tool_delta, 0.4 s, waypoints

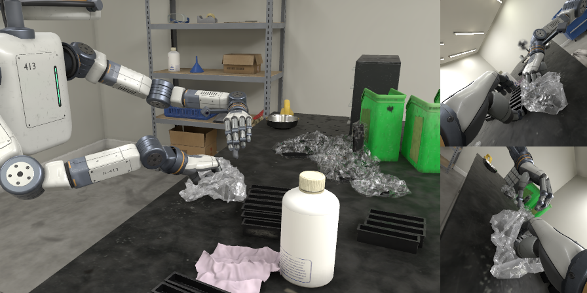R -27 406 942, 35 92 18, 68 -38 62, 9, tips 19 58 116, 21 84 126, 4 81 124, -10 40 66, -21 39 60. L 36 321 1023, 6 79 -61, 13 60 79, 51, tips 15 -14 125, 21 -80 126, 4 -79 125, -12 -80 121, -28 -82 109. Camera 425, 0 29 96, 100 1 0

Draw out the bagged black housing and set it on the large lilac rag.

R498499503493499500499t500499500i500499500r500500499l501500499 L490505505494503480501t500500500i500499499m500500500r500500500l500499500
